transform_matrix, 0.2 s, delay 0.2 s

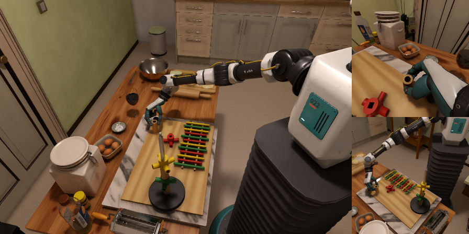R 389 -587 846, 18 55 -82, 95 -30 0, 22, tips 14 26 124, 24 63 126, 6 63 125, -10 40 61, -21 39 56. Base. Camera 573 282 1712, -24 -69 -69, -93 36 -3
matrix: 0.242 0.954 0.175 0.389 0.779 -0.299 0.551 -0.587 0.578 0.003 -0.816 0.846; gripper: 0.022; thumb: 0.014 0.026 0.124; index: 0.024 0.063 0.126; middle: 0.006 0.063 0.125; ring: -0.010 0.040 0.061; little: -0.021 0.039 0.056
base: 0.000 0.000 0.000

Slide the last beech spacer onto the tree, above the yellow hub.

matrix: 0.242 0.954 0.176 0.389 0.779 -0.299 0.551 -0.587 0.579 0.004 -0.815 0.849; gripper: 0.007; thumb: 0.016 0.035 0.122; index: 0.023 0.057 0.124; middle: 0.007 0.062 0.125; ring: -0.010 0.041 0.058; little: -0.021 0.040 0.054
